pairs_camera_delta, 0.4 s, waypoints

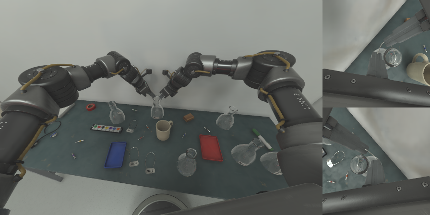R 2 -70 676, -47 36 81, 58 -57 59, 0. L -51 -75 681, 53 45 72, 35 65 -67, 0. Base. Head -9 44. Camera 1370, 0 -72 -70

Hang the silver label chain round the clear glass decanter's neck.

R: position x=+0 y=+19 z=+20 rotation rx=+0.1 ry=+0.0 rz=+0.0 grip=+1 | L: position x=-1 y=+20 z=+20 rotation rx=+0.1 ry=-0.1 rz=-0.1 grip=+1 | base forward=+0 left=+0 turn_left=+0.0 | head pan=+0.1 tilt=+0.0
